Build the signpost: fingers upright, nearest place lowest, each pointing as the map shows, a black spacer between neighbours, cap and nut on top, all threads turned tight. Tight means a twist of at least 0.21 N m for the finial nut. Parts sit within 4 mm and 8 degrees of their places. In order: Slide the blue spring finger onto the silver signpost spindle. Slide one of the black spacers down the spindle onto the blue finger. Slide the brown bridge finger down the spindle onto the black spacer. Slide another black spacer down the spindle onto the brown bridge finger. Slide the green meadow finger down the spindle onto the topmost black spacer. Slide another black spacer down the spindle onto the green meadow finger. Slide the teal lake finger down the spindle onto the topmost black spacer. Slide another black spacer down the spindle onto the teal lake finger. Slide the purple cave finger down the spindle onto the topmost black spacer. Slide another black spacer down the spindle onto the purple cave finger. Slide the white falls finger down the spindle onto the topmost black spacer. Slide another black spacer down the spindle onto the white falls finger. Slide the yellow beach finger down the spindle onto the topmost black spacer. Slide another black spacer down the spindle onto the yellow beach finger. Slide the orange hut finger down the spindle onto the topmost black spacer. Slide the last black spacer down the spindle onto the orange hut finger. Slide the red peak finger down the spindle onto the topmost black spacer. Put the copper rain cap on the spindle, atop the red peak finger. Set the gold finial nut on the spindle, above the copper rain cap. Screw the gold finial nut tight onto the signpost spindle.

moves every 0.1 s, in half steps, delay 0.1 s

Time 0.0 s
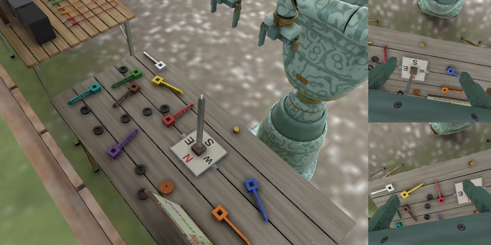C554 R535688506501600500561500420110e541638578 L572681448499600500561500420110e620622394

hold
L501508494500510502500
L499522484499524506460
R502498500 L499538470496542511460
R502498500 L499552458492560513488
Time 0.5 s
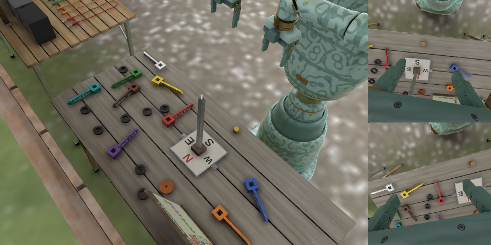C554 R535688506501600500561499420110e541638578 L572684445496600499550501413070e620625391

L500562453490570514500
L500566451488574514500
L500566449484574515500e516590449
L500564449482572513500e520592452
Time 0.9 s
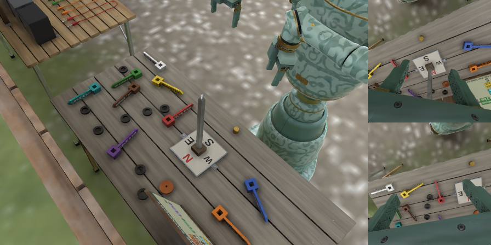C554 R535688506501600500561499420110e541638578 L571698434484599496499496400068e621640380

L498562452480570513500
L498564452478570512500
L500562453476568512500
L500562453473568510500
